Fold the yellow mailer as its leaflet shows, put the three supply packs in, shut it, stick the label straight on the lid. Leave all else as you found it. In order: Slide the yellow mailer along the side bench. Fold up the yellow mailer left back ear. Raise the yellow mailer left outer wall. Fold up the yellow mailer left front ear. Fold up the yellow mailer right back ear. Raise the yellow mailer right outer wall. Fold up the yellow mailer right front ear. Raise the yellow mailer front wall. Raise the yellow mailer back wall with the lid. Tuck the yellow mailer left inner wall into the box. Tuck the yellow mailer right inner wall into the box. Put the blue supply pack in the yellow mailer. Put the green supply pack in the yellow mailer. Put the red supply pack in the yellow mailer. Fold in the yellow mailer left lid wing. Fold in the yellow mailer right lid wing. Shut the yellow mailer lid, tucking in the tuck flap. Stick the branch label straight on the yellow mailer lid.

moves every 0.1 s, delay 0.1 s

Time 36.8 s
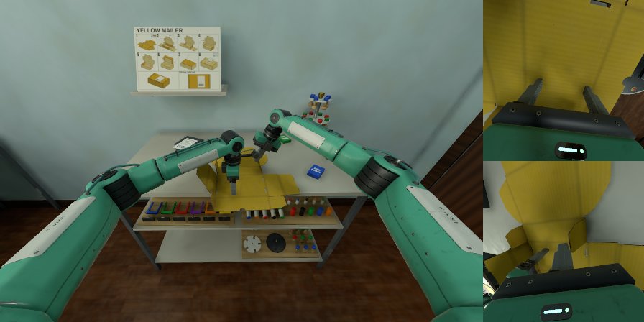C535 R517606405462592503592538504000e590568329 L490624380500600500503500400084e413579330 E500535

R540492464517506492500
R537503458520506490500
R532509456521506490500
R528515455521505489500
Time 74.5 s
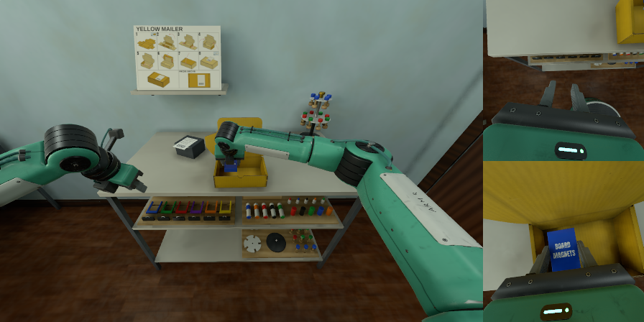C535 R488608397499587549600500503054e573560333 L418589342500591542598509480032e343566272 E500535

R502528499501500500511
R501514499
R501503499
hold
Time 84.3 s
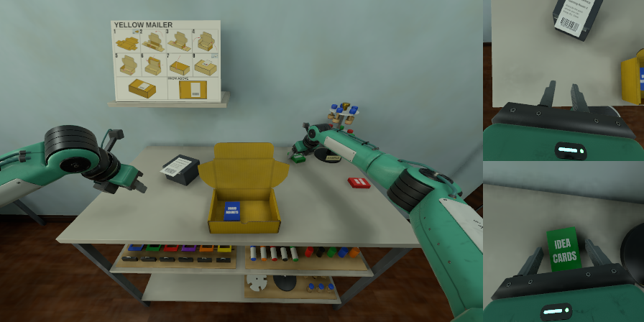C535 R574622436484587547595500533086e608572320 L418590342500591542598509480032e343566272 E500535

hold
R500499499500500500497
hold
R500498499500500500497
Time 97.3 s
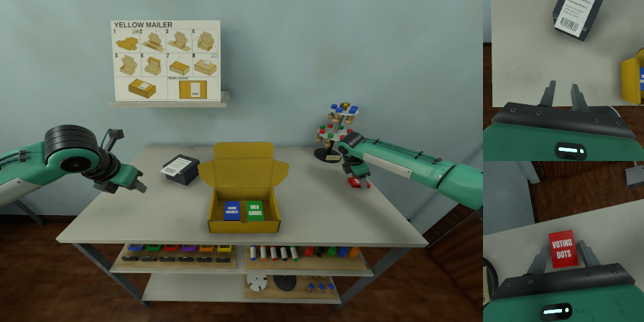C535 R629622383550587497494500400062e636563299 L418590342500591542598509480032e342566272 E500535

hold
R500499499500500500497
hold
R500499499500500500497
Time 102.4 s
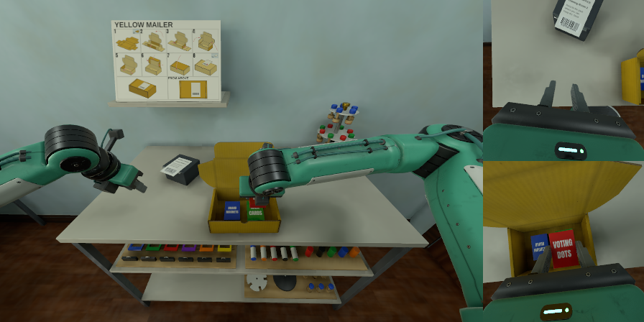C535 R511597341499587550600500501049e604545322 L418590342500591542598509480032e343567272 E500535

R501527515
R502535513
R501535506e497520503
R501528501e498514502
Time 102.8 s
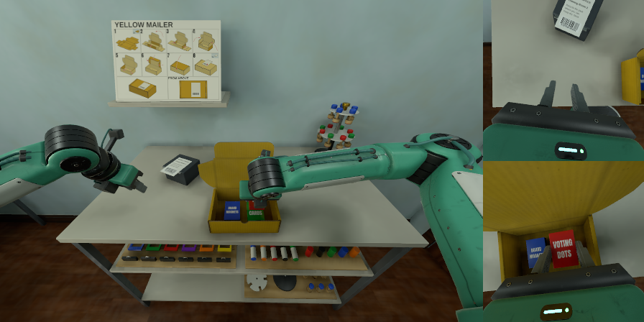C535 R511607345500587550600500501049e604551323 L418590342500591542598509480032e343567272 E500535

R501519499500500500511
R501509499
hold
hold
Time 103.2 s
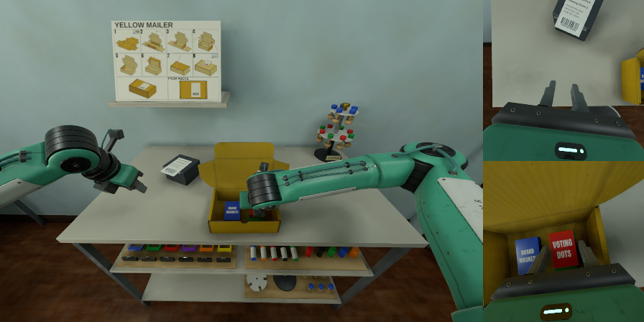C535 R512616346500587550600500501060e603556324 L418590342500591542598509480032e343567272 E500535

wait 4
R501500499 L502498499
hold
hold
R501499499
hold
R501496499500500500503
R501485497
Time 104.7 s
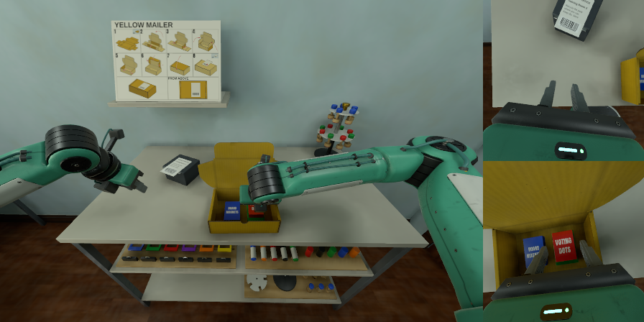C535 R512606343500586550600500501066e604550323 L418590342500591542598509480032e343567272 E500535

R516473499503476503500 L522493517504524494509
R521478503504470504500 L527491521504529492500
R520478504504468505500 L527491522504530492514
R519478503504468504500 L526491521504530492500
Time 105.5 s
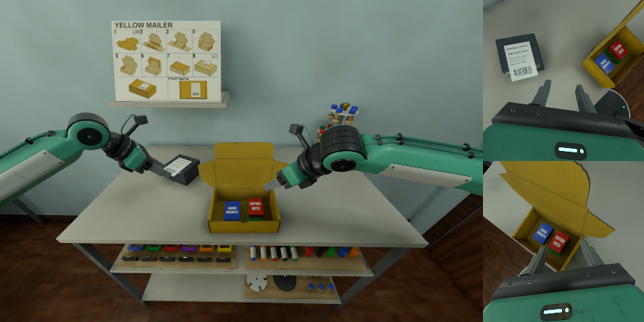C535 R525583343454579540571505570069e638551296 L437584358548582532558497419051e348572282 E500535

R519478503504468504500 L526492521505530492504
R519478502504468504500 L526492521505530492500
R517478503505469504500 L524492519504528493500e531508537
R511482509504473504500 L516494511503517496500e521503524
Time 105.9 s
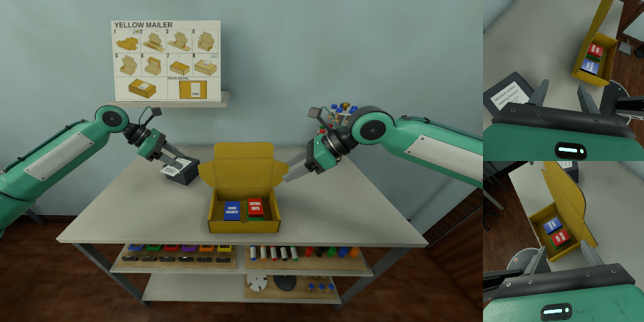C535 R533574345436574518531504595069e645555287 L448581368567573510517498401060e358577296 E500535

R503488518503478503500 Le507500508
R489496532502487502500
R479503542
R483504530e479498525 L499500500500500500500
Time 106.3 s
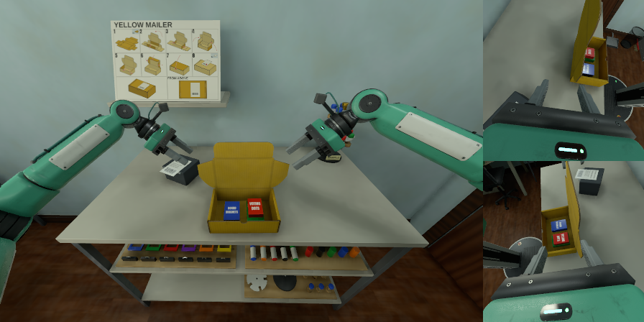C535 R534569353429570500500500600069e639558295 L452579371571571501501500400060e362578302 E500535

R494502511e492498509
Re499500501
hold
hold
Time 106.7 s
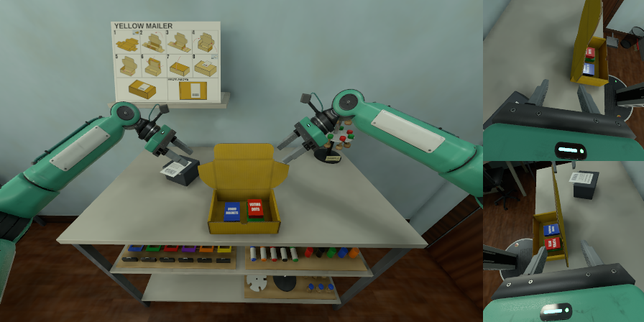C535 R530571361429571499499500600069e634558301 L452580371571571501501500400060e363578301 E500535

hold
hold
R499499498 L500500499
L499500499
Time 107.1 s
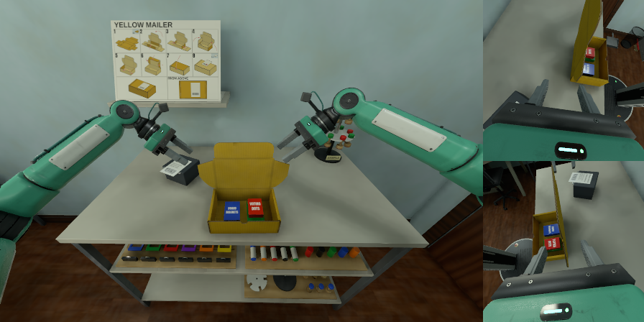C535 R530570361429571500499500600069e634557300 L452580371571571501501500400060e363578301 E500535

hold
hold
hold
R481517498500500500494 L510508504
R464534496500501500481 L520516510
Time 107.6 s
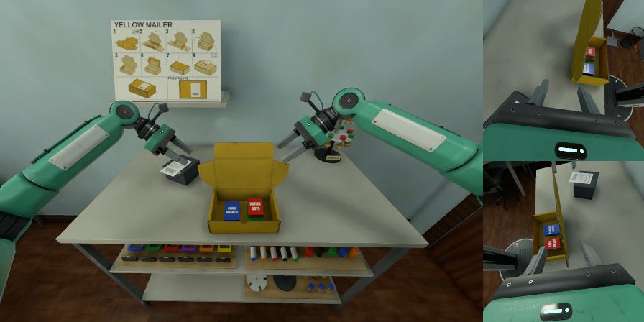C535 R530570361429571500499500600069e634557300 L452580371571571501501500400060e363578301 E500535

R463535497e484511516 L525521513500501500500
R474524499500500500460e487506513 L523519512
R486512498501500500460 L515511506
R496503498501500500471
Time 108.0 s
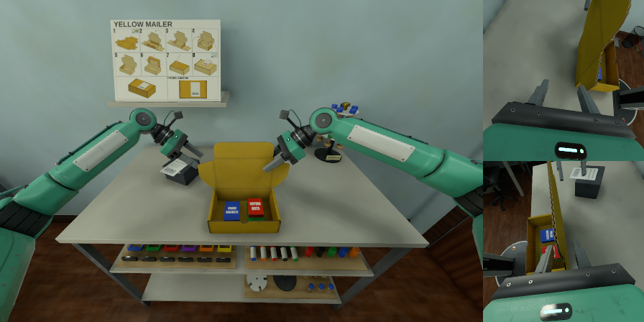C535 R516583360429571500500500600029e629561306 L461588376571571500500500400060e369581306 E500535

R500498498500500500500
L499499497
L500500490
L501499481
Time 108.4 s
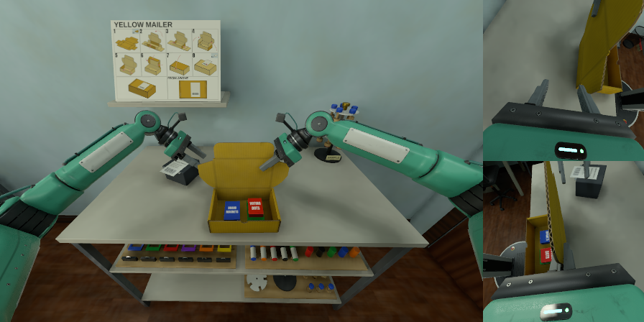C535 R515584360429571500500500600003e628562307 L462589376571571501501500400060e370582307 E500535

L501498477
L503498477
L507499478
L510500480
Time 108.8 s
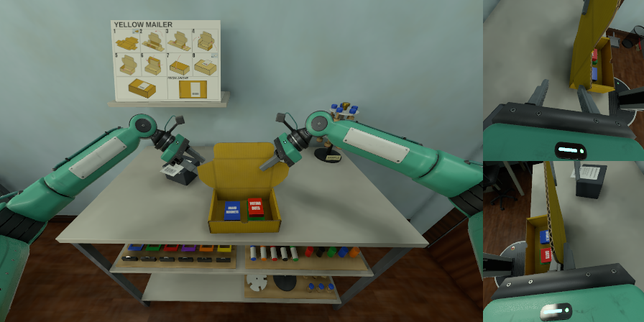C535 R515584360429571499499500600003e628562307 L463589368571571501501500400060e366583303 E500535

L514499482e500499500
L518499484e502497503
L521499488e507500507
L522499491500500500492
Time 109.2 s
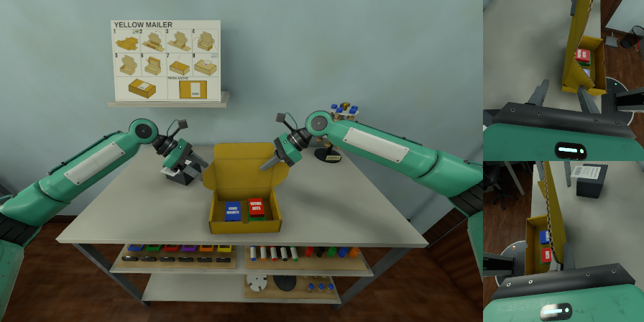C535 R515584360430571499499500600003e628562307 L468589360571571501501501400060e365582302 E500535

L522499494
L522499495500500500469
L521499499
L519499502500500499484
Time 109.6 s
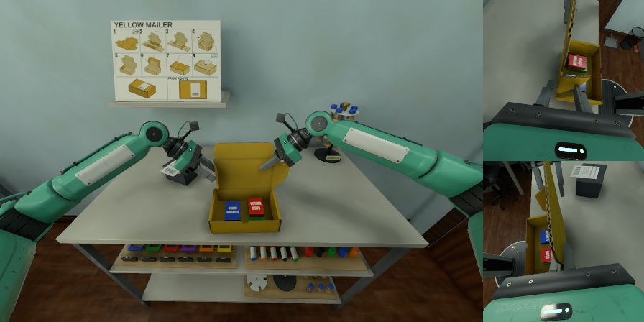C535 R515584360430571500500500600003e628562307 L477589358570571501500500400031e369583306 E500535

L513499503
L507500502500500500484
L503500502
L502500501
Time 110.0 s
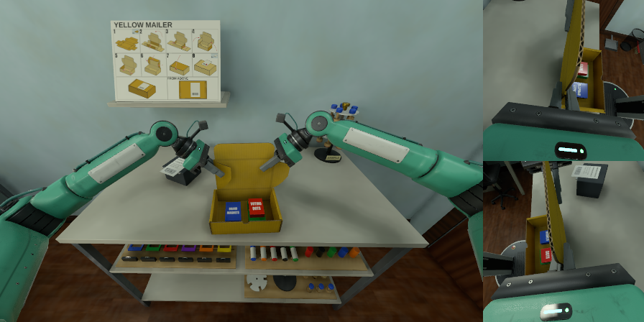C535 R516585360430571499499500600003e628562307 L482589359571571501501500400007e373583309 E500535

hold
R498499499 L502500500
hold
hold
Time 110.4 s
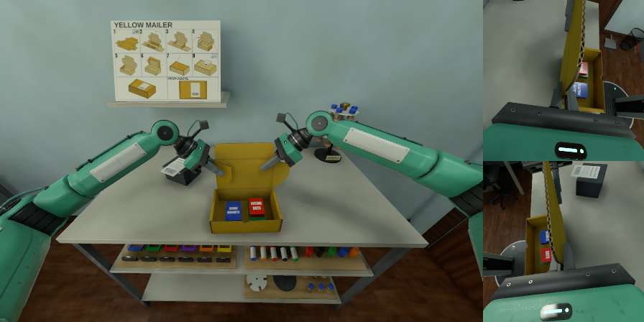C535 R516585360430571499499500600003e628562307 L483589360571571500500500400006e373584310 E500535

R499497499500501501520 L501500499
R501495499500501501539 L500500499
R507492500
R513487500501500500513
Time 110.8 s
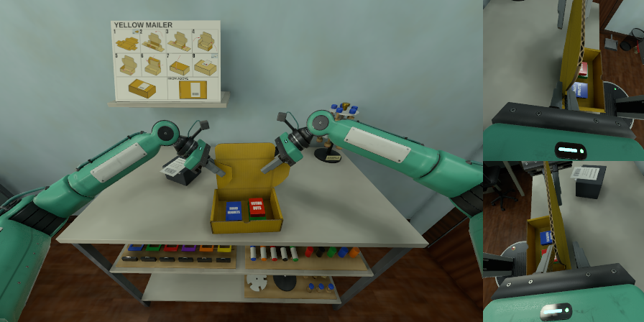C535 R516583360429571499500500600042e629562307 L483589360571571500500500400006e373584310 E500535

R524476500
R534468501500500500506
R536475511
R532491523500500500504e501497499 Le501500501
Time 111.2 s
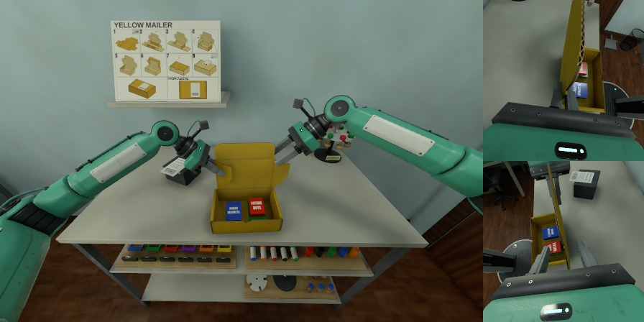C535 R528573362429571500500500600056e633559302 L483589360571571500500500400006e373584310 E500535

R526508532
R520521533
R510537523
R502545510e497518503
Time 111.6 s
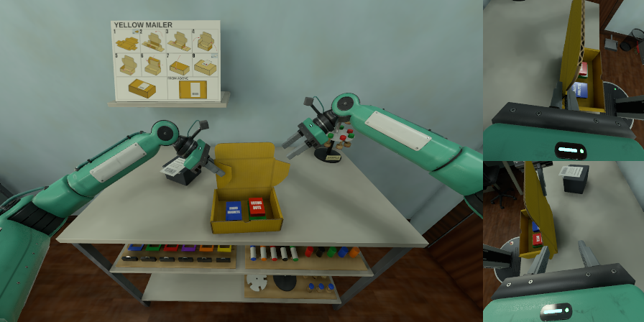C535 R538578375429570500500500600060e632561303 L483589360571571500500500400006e373583310 E500535

R499531493
R499510480
R497499474
R494498474
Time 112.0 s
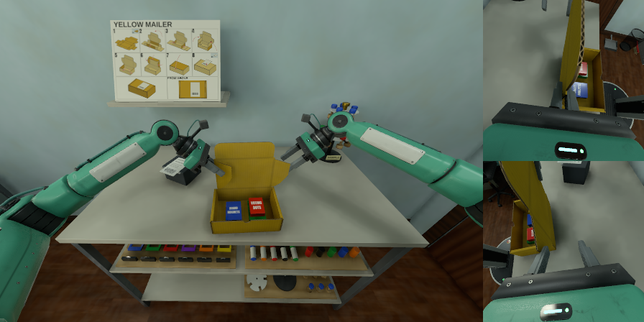C535 R538589371429570500500500600060e634566300 L483589360571571500500500400006e373583310 E500535

R489499476
R483499479
R479499483e497495504
R476499487499500500493e492496509
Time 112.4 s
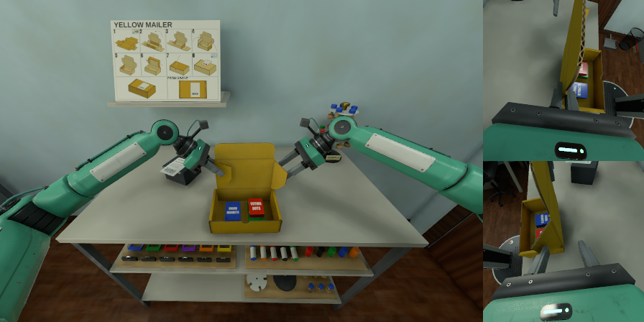C535 R533589362429571500500499600060e637566297 L483589360571571499499500400006e373583310 E500535

R475499491e489500512
R474499493500500500471e487499514
R474500497e486501515
R477499502500500500483e486499515
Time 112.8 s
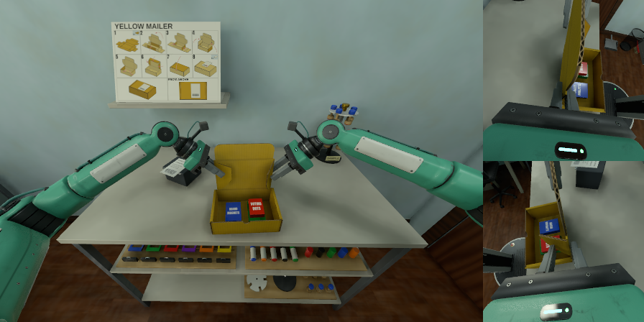C535 R523590358430571500500500600029e634565301 L482590360571571500500500400006e373583310 E500535

R485499504
R492499502500500500485
R497499501
R498500501
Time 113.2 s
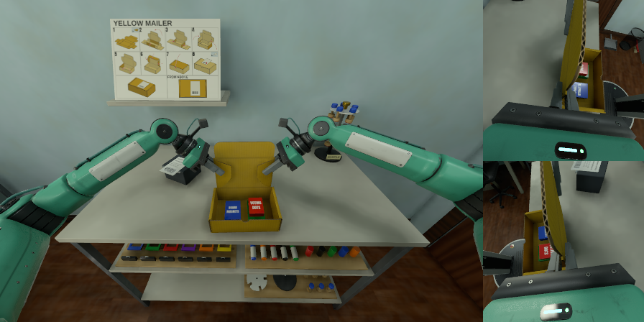C535 R518588360430571499499500600008e630563305 L482588360571571500499500400006e373583310 E500535

hold
R498500501
hold
hold
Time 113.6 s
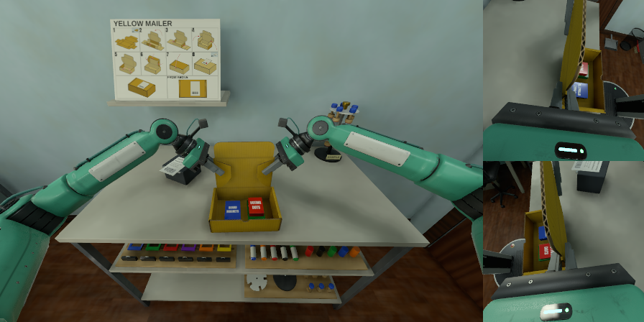C535 R518588360430571498498500600007e629563306 L482588360571571500500500400006e373583310 E500535

R499500500 L502499496500499500519
L502499494500499500540
R500500499 L501498494500500500534e498498498
L500498495500500500538
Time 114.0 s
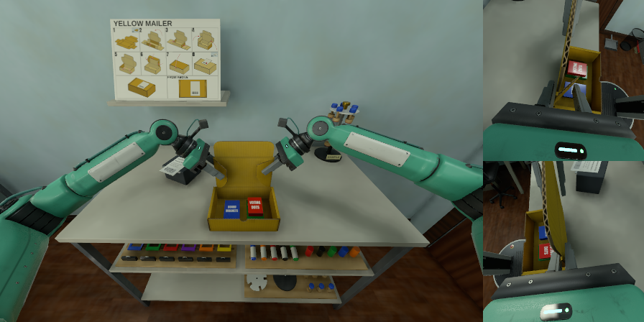C535 R517588360430571499499500600007e629563306 L483588359571571500500500400048e373583310 E500535

L499498495
L498498495500500500521
L492490496
L484482497500500500507
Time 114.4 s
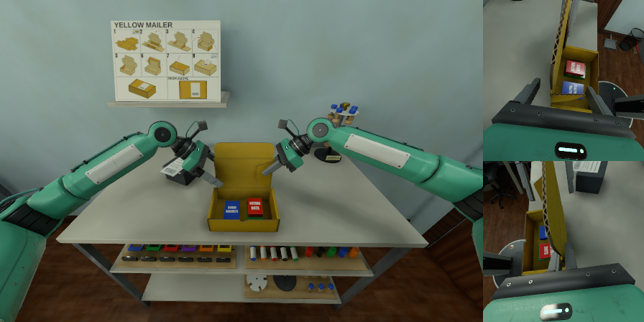C535 R517589360430571500499500600007e630563305 L482588357571571500500500400093e372583309 E500535

L471471498
L465461501500500502480
L476454511500500510500
L494453522500500519466e529450532
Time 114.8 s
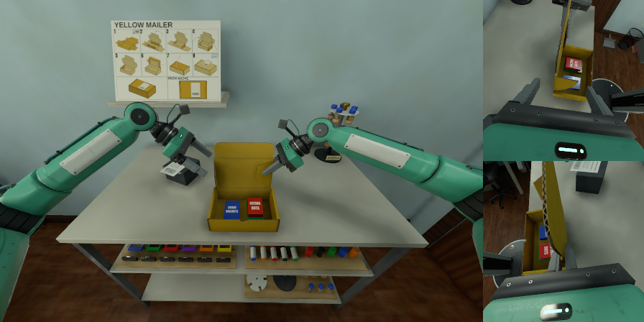C535 R518589360430571500499500600007e630563305 L470575358569573501501500400083e367578306 E500535

L505454528500500524500
L510460527500500527493
L522483523500500529500e560447532
L536506519500500531495e564448525
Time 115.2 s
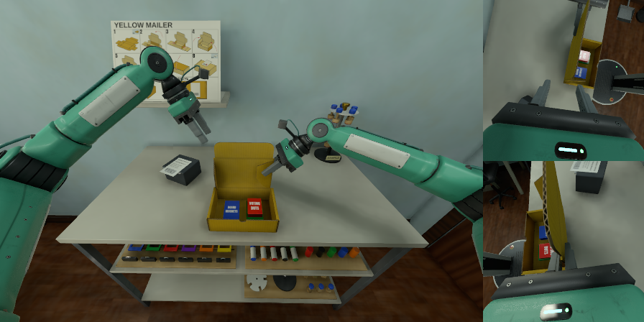C535 R517589360430571500500500600007e630563305 L472557369539592500500500400053e383555319 E500535

L542516514500499529500e566449518
L544514507501499524500e564454511
L541509492501500515500e549468505
R500500499500500500500 L537504479e529485502
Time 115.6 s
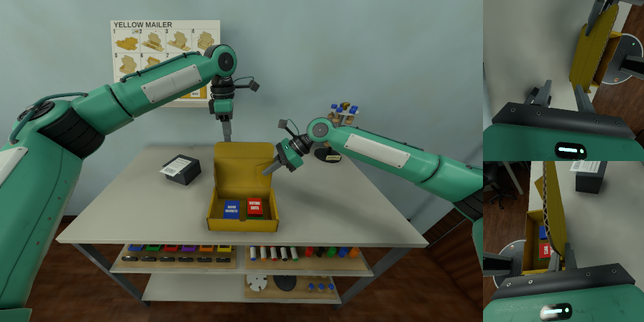C535 R517589360429571500500500600007e630563305 L489563374502600500501500400048e409534327 E500535

L521504471e508497501
L507508471e495503500
R498499501 L501516474
L501523478
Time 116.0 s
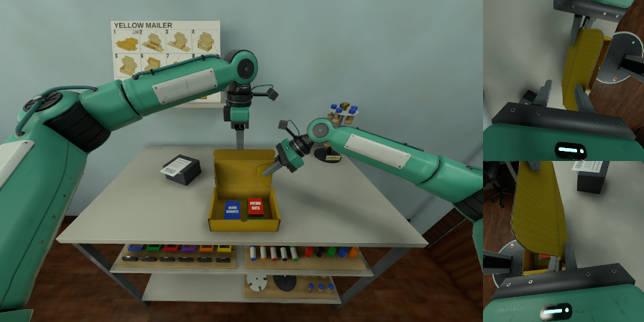C535 R518589360430571499498499600007e630564305 L497565363499600501500501400048e414530327 E500535

L501529486
L501530492
L501521496
hold
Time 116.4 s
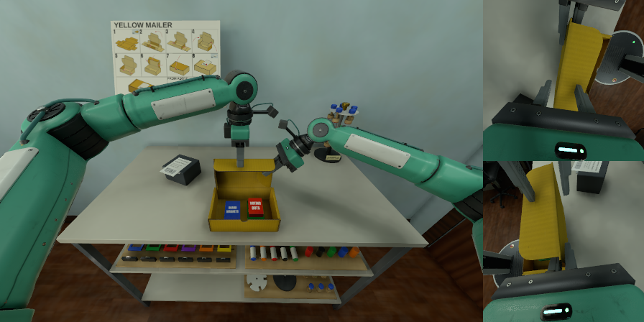C535 R518589360429571499498500600007e630564305 L497576358499600500500500400048e411535328 E500535

hold
hold
R499499498500501500519
R499499496500501500540
R499498495500501500540
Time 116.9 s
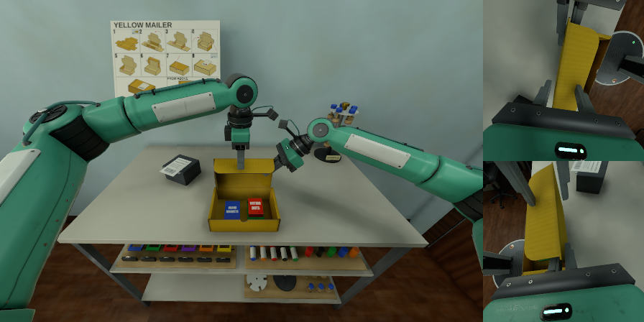C535 R518589360429571499499500600007e630564305 L497577358500600500500500400048e411536328 E500535

R500497495500501500540
R500498495500501500531
R501497495500500500527
R510488496
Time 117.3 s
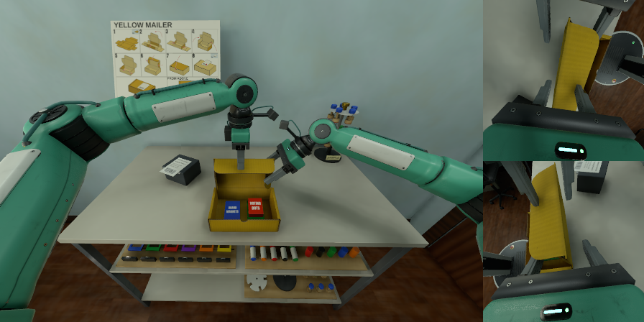C535 R518589358429571500500500600078e631563304 L497577358500600500500500400048e411536328 E500535

R520479498500500500506
R529472497500500498500
R531475495500500495500
R518502484500500486500
